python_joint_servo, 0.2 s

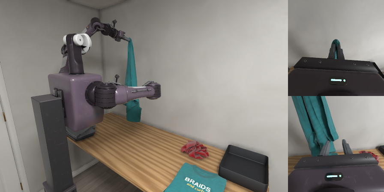R joints 87 12 -97 115 16 -103 -99, 520 83 550, 99 -1 -14, -1 -100 1, 41. L joints 152 35 -95 80 -72 -5 -47, 594 165 936, 96 -8 -26, -9 -100 0, 5. Torso joints 913. Base. Camera -324 -789 779, 74 63 -24, 65 -76 0
right.servo_j([1.522, 0.214, -1.689, 2.003, 0.281, -1.800, -1.733])
right.gripper.move(0.041)
left.servo_j([2.646, 0.607, -1.657, 1.397, -1.260, -0.091, -0.820])
left.gripper.move(0.005)
torso.move(0.913)
base.move(0.000, 0.000, 0.000)

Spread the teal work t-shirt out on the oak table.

right.servo_j([1.507, 0.228, -1.668, 1.972, 0.275, -1.754, -1.750])
left.servo_j([2.646, 0.609, -1.656, 1.400, -1.259, -0.093, -0.819])
left.gripper.move(0.007)
